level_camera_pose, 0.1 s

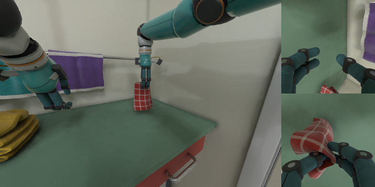R 18 78 475, -1 100 4, 17 4 -98, 0, tips 0 -6 143, 12 7 145, -12 7 145. L -244 86 298, -19 70 68, -20 -71 68, 29, tips 0 23 145, 12 -23 147, -12 -23 147. Base. Head -14 14. Camera 1088, 0 24 97, 100 0 0
R505520369499600504517504402000t500500500i500500500m500500500 L439522324481570568480429568029t500500500i500500500m500500500 B500500500 E500500

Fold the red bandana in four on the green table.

Rt500515492i500487494m500487494 L439521324481570568480429567030
